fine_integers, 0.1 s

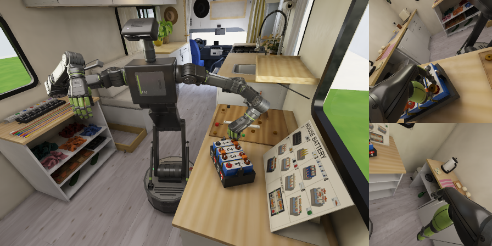R 380 -210 382, 0 -1 -100, 92 39 0, 96, tips 15 -12 123, 21 106 124, 4 106 125, -13 107 122, -28 104 102. L 287 462 134, 1 0 -100, -24 97 0, 3, tips 4 -34 124, 26 -59 126, 7 -44 69, -10 -42 62, -21 -40 56. Base. Camera 1005 281 726, -82 -10 -56, -7 100 -7
37957,-21003,38209,17295,26140,-77,9600,1497,-1206,12306,2110,10567,12423,396,10634,12532,-1253,10670,12162,-2815,10437,10222,28662,46225,13399,-3743,31124,-65,270,368,-3393,12413,2625,-5906,12600,672,-4420,6913,-970,-4213,6151,-2145,-4043,5561,0,0,0

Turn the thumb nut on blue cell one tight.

37978,-20998,38205,17296,26139,-70,9600,1492,-1200,12307,2112,10562,12425,393,10631,12533,-1256,10666,12164,-2816,10434,10224,28720,46221,13345,-3730,31127,-63,121,-32,-3393,12413,3025,-5906,12600,668,-4419,6879,-974,-4212,6167,-2099,-4049,5518,26,2,-1
